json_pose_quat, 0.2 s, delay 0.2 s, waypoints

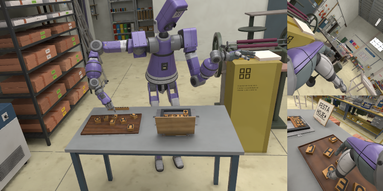R 296 -441 93, -11 32 -94, 95 32 0, 38, tips 15 11 124, 15 83 126, 7 43 74, -10 40 66. L 389 509 388, 71 69 -14, 69 -72 -6, 96, tips 15 12 123, 21 -106 124, 4 -106 125, -13 -107 122. Base. Camera 1723 -324 820, -91 7 -42, 12 99 -9
{"right": {"position": [0.296, -0.441, 0.093], "rotation": [0.141, -0.573, -0.801, -0.100], "gripper": 0.038, "thumb": [0.015, 0.011, 0.124], "index": [0.015, 0.083, 0.126], "middle": [0.007, 0.043, 0.074], "ring": [-0.010, 0.040, 0.066]}, "left": {"position": [0.389, 0.509, 0.388], "rotation": [0.266, -0.706, -0.264, -0.601], "gripper": 0.096, "thumb": [0.015, 0.012, 0.123], "index": [0.021, -0.106, 0.124], "middle": [0.004, -0.106, 0.125], "ring": [-0.013, -0.107, 0.122]}, "base": [0.000, 0.000, 0.000]}

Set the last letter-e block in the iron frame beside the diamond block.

{"right": {"position": [0.285, -0.500, 0.060], "rotation": [0.161, -0.679, -0.699, -0.154], "thumb": [0.016, 0.011, 0.125]}, "left": {"rotation": [0.267, -0.706, -0.264, -0.600]}}
